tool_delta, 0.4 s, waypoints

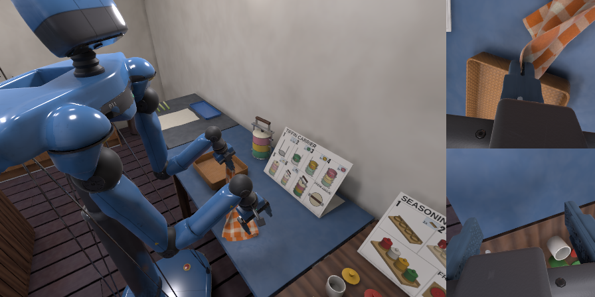R 86 724 555, 28 95 12, 82 -30 49, 94. L -5 733 899, 32 94 11, -80 33 -50, 2. Base. Camera 1749, -4 57 82, 100 6 0

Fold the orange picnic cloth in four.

R493523497499497500500 L498428553489493502498 B500500500
